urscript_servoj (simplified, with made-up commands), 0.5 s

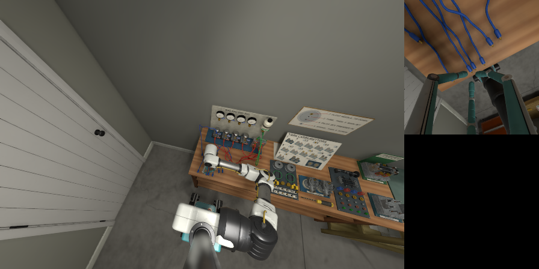R joints 51 20 -82 118 65 -100 -117, 346 48 82, -18 0 -98, -85 -50 15, 23, tips 0 -18 200, 15 9 200, -16 9 200. Torso joints 535. Base. Camera 40 12 1184, 49 13 -86, 25 -97 0
servoj([0.8956, 0.3554, -1.4314, 2.0583, 1.1326, -1.7493, -2.0377])
rq_move(222)
set_thumb([0.000, -0.018, 0.200])
set_index([0.015, 0.009, 0.200])
set_middle([-0.016, 0.009, 0.200])
set_torso([0.535])
set_base([0.000, 0.000, 0.0000])

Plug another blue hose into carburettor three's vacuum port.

servoj([0.8837, 0.3485, -1.4572, 2.0260, 1.0775, -1.7139, -2.0575])
rq_move(227)
set_thumb([0.000, -0.016, 0.199])
set_index([0.014, 0.009, 0.199])
set_middle([-0.014, 0.008, 0.199])
set_base([0.000, 0.000, -0.0001])
